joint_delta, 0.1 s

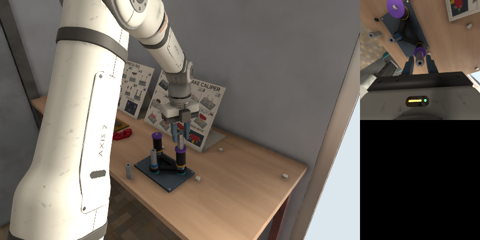R joints -22 26 102 0 52 138, 546 192 162, 0 0 -100, 89 -45 0, 32. Torso joints 520. Base. Camera 46 -217 571, 68 56 -47, 63 -78 -1

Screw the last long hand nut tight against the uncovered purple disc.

R501492497500511501500 B500500500
